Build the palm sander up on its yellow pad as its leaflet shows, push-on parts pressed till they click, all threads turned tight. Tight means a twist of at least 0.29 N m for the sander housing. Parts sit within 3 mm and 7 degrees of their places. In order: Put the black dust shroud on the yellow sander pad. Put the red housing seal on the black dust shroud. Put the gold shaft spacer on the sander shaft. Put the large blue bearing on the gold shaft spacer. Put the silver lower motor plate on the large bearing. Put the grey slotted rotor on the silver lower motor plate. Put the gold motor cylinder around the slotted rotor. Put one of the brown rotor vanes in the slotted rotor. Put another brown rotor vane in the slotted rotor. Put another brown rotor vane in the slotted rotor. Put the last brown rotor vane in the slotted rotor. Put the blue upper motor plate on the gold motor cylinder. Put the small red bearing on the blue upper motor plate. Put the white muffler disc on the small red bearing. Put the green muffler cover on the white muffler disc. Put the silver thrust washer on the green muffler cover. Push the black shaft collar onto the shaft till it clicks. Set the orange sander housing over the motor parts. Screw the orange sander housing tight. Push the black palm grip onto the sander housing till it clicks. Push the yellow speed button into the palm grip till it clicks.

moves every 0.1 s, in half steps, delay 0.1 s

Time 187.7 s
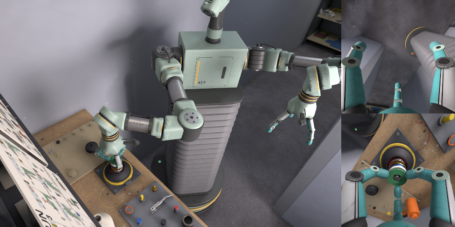C545 R457714393500600500448500415039t500470633i523512632m477512632e526661397 L626673408500600500401500487142t500582647i571459647m429459647e682629447

hold
hold
Rt500501499i497499499m503499499
Ri499500500m501499500
Rt500499500i501500500m499500500
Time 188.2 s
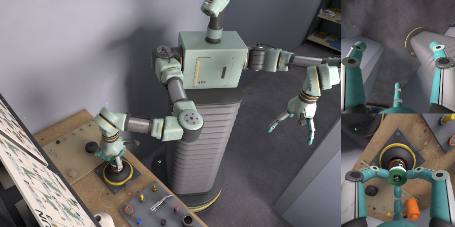C545 R457715393500600500448500415039t500470633i523512632m477512632e526662397 L626673408500600500401500487142t500582647i571459647m429459647e682629447

Rt500498500i502501500m498501500
Rt500496501i504502500m497502500
Rt500498500i504503500m496503500
Ri503503500
Rt500501499
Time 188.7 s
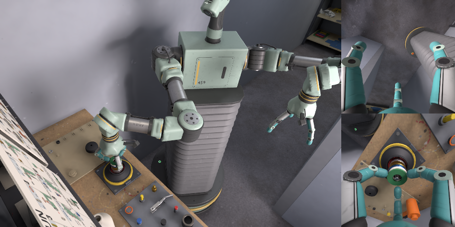C545 R457715393500600500448500415047t500467633i527515632m473515632e526662397 L626673408500600500401500487142t500582647i571459647m429459647e682629447

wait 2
R496484503
R489472506t500504500i496498500m504499500
R456468517498504500500t500510500m504498500
R422476527498506500500i496498500m504498500
R391492537498508500500t500506500i496498500m504498500e392486480
